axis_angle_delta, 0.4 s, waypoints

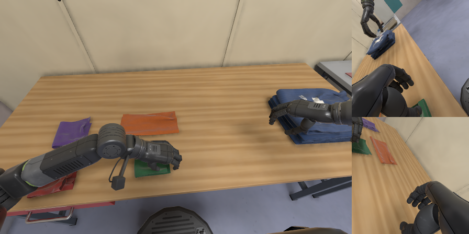R 349 -400 972, 14 12 -98, 75 64 18, 41, tips 14 19 124, 21 75 125, 4 75 126, -13 76 122, -28 78 109. L 284 3 872, 0 -14 -99, 0 99 -14, 45, tips 15 -16 124, 21 -76 125, 4 -77 125, -13 -75 122, -28 -89 109. Base. Head -6 49. Camera 84 -10 1389, 63 -7 -77, -10 -99 0

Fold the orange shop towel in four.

right position: 0.0 0.0 0.0; gripper: 4.1; thumb: 0.0 0.0 0.0; index: 0.0 -0.1 0.0; middle: 0.0 0.0 0.0; ring: 0.0 -0.1 0.0; little: 0.0 -0.1 0.0
left position: 7.1 9.3 3.4; rotation: 1.00 0.09 0.02 2.3; gripper: 4.5; thumb: 0.0 -0.1 0.0; index: 0.0 0.0 0.0; middle: 0.0 0.0 0.0; ring: 0.0 -0.2 -0.1; little: -0.1 0.9 0.0
base: 0.0 0.0 0.0
